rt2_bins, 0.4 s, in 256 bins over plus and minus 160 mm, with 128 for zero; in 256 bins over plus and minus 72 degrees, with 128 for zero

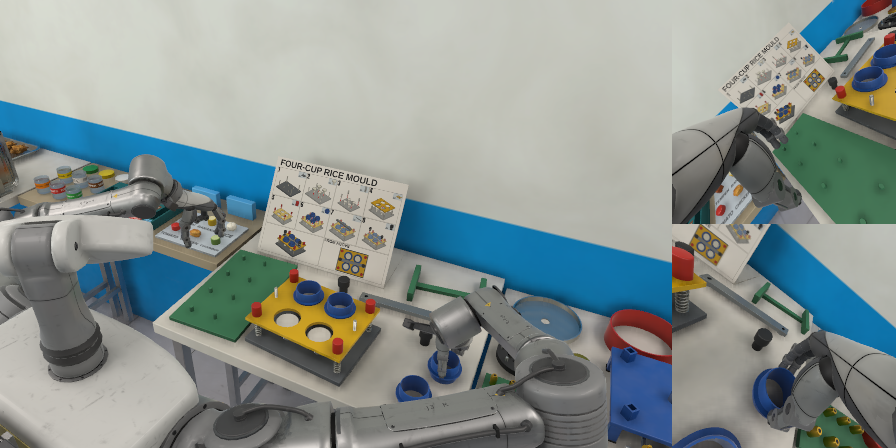R 663 -317 46, 0 0 -100, 100 7 0, 59, tips 12 12 134, 25 86 135, 7 87 135, -11 43 71. L 594 331 187, 0 0 -100, -96 26 0, 71, tips 12 -7 134, 26 -94 136, 7 -94 135, -10 -44 71. Base. Camera -171 -496 893, 74 42 -52, 51 -86 3

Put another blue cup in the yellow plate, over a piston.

0 126 135 164 128 128 121 152 128 134 127 128 122 128 127 123 127 128 128 125 128 128 128 128 128 128 81 128 128 128 128 128 128 128 128 128 128 128 128 128 128 128
